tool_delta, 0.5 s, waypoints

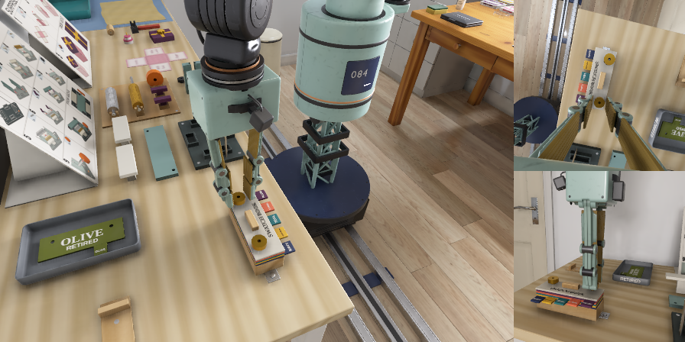R -32 459 447, 0 100 0, -89 0 -45, 33. Camera 552, 1 68 74, 100 -1 0

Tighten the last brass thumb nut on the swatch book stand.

R500500500500500404500
